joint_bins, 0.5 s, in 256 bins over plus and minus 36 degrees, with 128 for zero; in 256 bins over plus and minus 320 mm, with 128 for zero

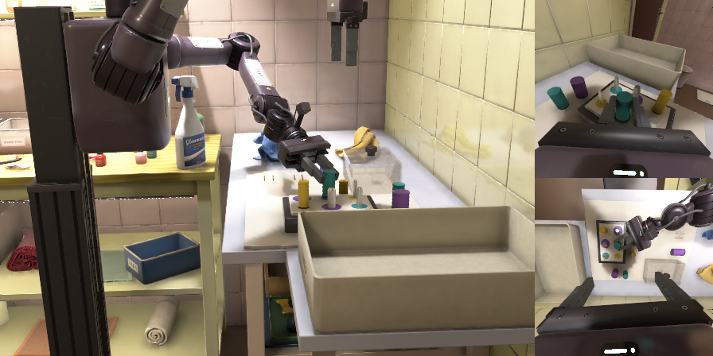R joints 151 7 -136 78 -77 64 143, 509 -109 349, 0 0 -100, 0 100 0, 110. L joints 89 32 -118 112 6 -14 -97, 472 -128 99, 36 -85 -38, -92 -39 0, 27. Torso joints 667. Base. Camera 185 -1326 457, 12 95 -28, 99 -13 -2

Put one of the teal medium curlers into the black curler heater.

128 128 128 128 128 128 128 255 126 127 127 126 130 129 127 96 128 128 128 128
